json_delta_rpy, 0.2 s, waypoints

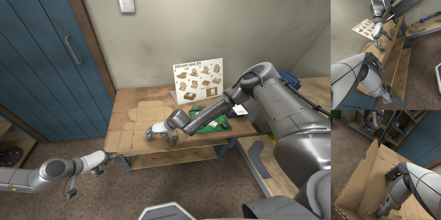R 521 -33 20, 0 0 -100, 34 94 0, 100, tips 9 -7 133, 25 109 135, 6 109 135, -11 110 131. L 390 226 53, 6 -7 -100, -63 77 -9, 26, tips 15 -20 123, 17 -78 123, 7 -47 80, -11 -44 71. Base. Head -9 46. Camera 133 -11 673, 69 -12 -72, -16 -99 0

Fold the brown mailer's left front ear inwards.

{"right": {"position": {"x": 0.6, "y": -1.3, "z": -12.0}, "rotation": {"roll": 0.2, "pitch": 0.0, "yaw": 0.0}, "thumb": {"thumb_x": 0.4, "thumb_y": -0.2, "thumb_z": 0.0}, "index": {"index_x": -0.1, "index_y": 0.1, "index_z": -0.1}, "middle": {"middle_x": 0.0, "middle_y": -0.2, "middle_z": 0.0}, "ring": {"ring_x": -0.1, "ring_y": 0.5, "ring_z": 0.0}}, "left": {"position": {"x": 1.4, "y": -0.8, "z": -0.3}, "rotation": {"roll": 0.0, "pitch": 0.1, "yaw": -0.1}, "thumb": {"thumb_x": 0.0, "thumb_y": -0.6, "thumb_z": -1.4}, "index": {"index_x": -0.2, "index_y": -2.4, "index_z": 0.4}, "middle": {"middle_x": 0.0, "middle_y": 0.0, "middle_z": -0.2}, "ring": {"ring_x": 0.0, "ring_y": 0.0, "ring_z": -0.2}}, "base": {"forward": -0.1, "left": 0.1, "turn_left": 0.0}}
